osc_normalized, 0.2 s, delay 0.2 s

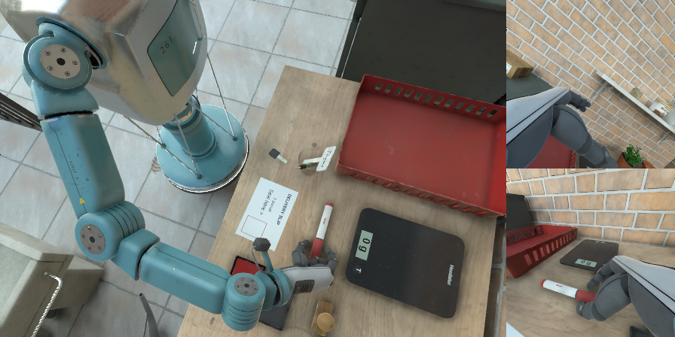R 621 -352 18, 0 65 -76, 100 0 0, 19, tips 15 23 125, 15 71 126, 6 44 74. L 474 14 412, 35 -93 -15, -94 -35 -5, 96, tips 15 12 123, 21 -106 124, 4 -106 125. Camera 557 -419 679, -19 28 -94, 93 35 -9

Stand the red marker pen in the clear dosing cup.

[0.000, 0.000, 0.000, 0.000, 0.000, 0.000, 0.77, -0.001, 0.029, 0.002, 0.001, -0.043, 0.000, 0.000, 0.000, 0.000, 0.000, 0.000, 0.000, 0.000, 0.000, 0.000, -1.00, 0.000, 0.000, 0.000, 0.000, 0.000, 0.000, 0.000, 0.000, 0.000]
